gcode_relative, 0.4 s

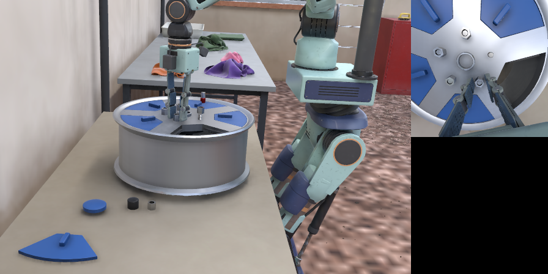R 454 233 205, 0 0 -100, -81 59 0, 29. Base. Camera 380 1481 567, -1 -94 -33, -100 -1 5

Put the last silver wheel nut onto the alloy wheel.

G91 G1 X-0.1 Y-0.1 Z10.0 A0.0 B0.0 C0.0 S26.7
